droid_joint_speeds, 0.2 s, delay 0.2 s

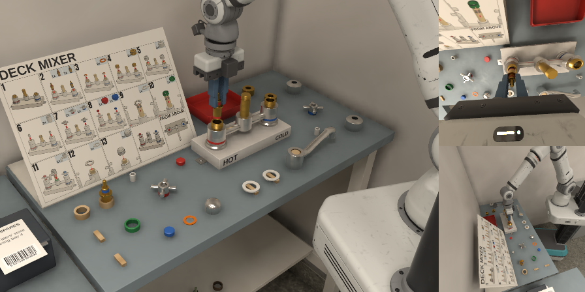R joints -32 33 101 0 46 9, 516 290 156, 0 0 -100, 39 -92 0, 15. Torso joints 521. Camera -453 610 725, 78 -27 -57, -29 -95 4

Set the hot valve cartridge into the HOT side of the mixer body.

[0.01, 0.02, 0.03, 0.00, -0.05, -0.01, 0.91, 0.000]
